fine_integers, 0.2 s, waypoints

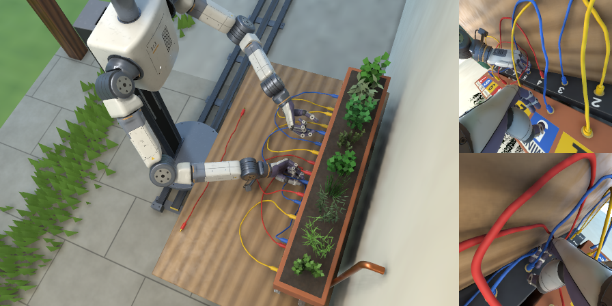R 708 -205 45, 97 -16 -16, 5 84 -54, 18, tips 15 30 125, 26 65 126, 6 61 124, -10 40 64, -22 40 58. L 706 -18 169, 99 4 -16, 6 83 55, 27, tips 15 -26 124, 24 -68 125, 6 -68 125, -10 -40 66, -21 -39 59. Base. Camera 746 -736 1422, -23 37 -90, 94 32 -10
70823,-20510,4484,-3656,17207,-5493,1806,1488,3016,12459,2562,6525,12580,610,6120,12418,-972,4006,6448,-2165,3980,5787,70596,-1830,16938,4776,16899,4630,2660,1474,-2601,12410,2377,-6760,12515,603,-6761,12500,-955,-4043,6574,-2090,-3861,5910,0,0,0

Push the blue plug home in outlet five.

71045,-20387,4348,-3647,17201,-5497,3031,1448,2571,12447,2295,6949,12510,611,7320,12618,-972,4006,6648,-2126,3979,5869,70699,-1792,16846,4776,16913,4626,2674,1454,-2559,12389,2379,-6767,12513,607,-6766,12484,-959,-4053,6558,-2073,-3869,5855,-2,7,1
